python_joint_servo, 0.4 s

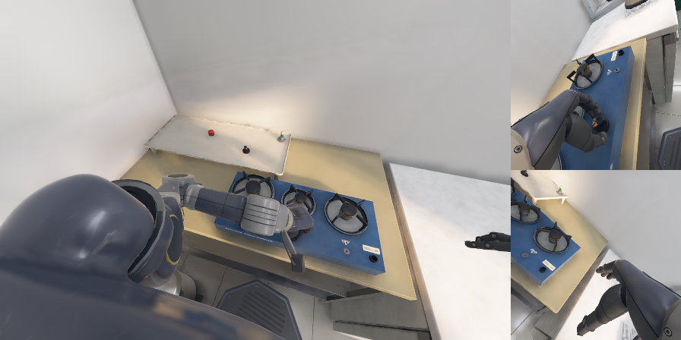R joints 86 57 -47 119 77 -103 -6, 368 -350 225, 0 0 -100, 94 34 0, 96, tips 15 -12 123, 21 106 124, 4 106 125, -13 107 122, -28 104 102. L joints 41 49 -99 132 25 -86 47, 318 17 91, 0 0 -100, -81 59 0, 35, tips 15 -22 124, 24 -71 125, 6 -72 126, -10 -40 66, -22 -39 59. Torso joints 634. Base. Head 28 50. Camera 100 36 611, 57 30 -77, 47 -88 0
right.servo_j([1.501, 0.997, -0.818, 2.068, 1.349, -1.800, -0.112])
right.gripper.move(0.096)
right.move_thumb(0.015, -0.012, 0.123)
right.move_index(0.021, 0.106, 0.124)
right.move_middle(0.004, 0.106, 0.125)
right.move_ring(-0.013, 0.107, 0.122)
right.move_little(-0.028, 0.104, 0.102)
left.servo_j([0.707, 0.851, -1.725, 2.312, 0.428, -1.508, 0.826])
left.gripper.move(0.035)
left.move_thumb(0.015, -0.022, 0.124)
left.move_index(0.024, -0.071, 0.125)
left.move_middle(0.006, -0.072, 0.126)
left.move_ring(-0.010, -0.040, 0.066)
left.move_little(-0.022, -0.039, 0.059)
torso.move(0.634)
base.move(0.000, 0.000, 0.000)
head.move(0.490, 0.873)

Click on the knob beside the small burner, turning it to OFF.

right.servo_j([1.501, 0.997, -0.818, 2.069, 1.349, -1.800, -0.112])
left.servo_j([0.544, 0.758, -1.688, 2.301, 0.223, -1.762, 1.082])
left.gripper.move(0.022)
left.move_thumb(0.015, -0.027, 0.124)
left.move_index(0.024, -0.064, 0.125)
left.move_middle(0.006, -0.065, 0.125)
left.move_ring(-0.010, -0.040, 0.065)
left.move_little(-0.021, -0.039, 0.059)
head.move(0.487, 0.873)
